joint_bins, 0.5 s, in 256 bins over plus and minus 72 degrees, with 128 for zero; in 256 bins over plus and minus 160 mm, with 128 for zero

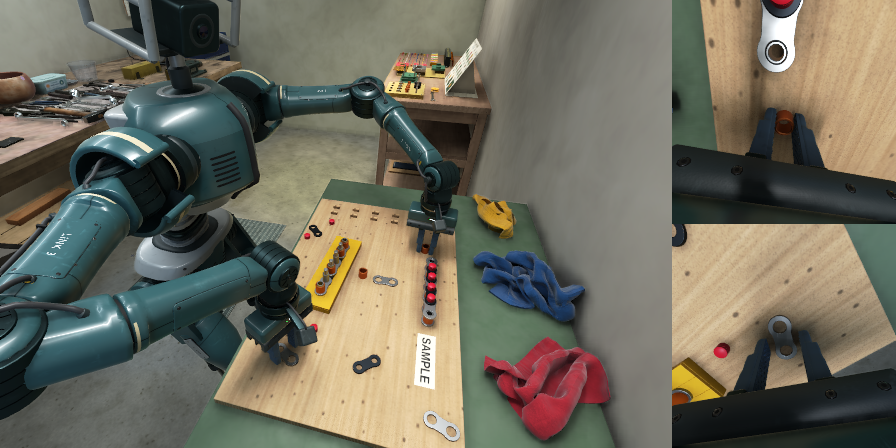R joints 102 72 -118 134 -98 75 -93, 315 -272 887, -1 0 -100, -43 -90 0, 35. L joints 97 15 -118 67 -73 69 -48, 558 98 877, 0 0 -100, -99 10 0, 20. Torso joints 384. Base. Camera 492 -609 1444, -19 78 -59, 97 24 1

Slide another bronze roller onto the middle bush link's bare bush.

128 128 128 128 128 128 128 80 137 131 130 146 128 130 141 0 128 128 128 128
